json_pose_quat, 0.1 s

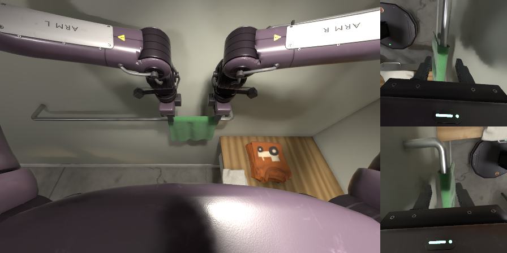R 453 -109 815, 16 0 -99, -99 0 -16, 50. L 453 76 814, 16 0 -99, 99 0 16, 50. Base. Head 0 58. Camera 126 0 1236, 53 0 -85, 0 -100 0
{"right": {"position": [0.453, -0.109, 0.815], "rotation": [0.057, -0.705, 0.704, -0.059], "gripper": 0.050}, "left": {"position": [0.453, 0.076, 0.814], "rotation": [0.055, 0.705, 0.704, 0.056], "gripper": 0.050}, "base": [0.000, 0.000, 0.000], "head": [0.000, 1.012]}

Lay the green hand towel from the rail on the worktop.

{"right": {"position": [0.453, -0.109, 0.812]}, "left": {"position": [0.453, 0.076, 0.811]}}
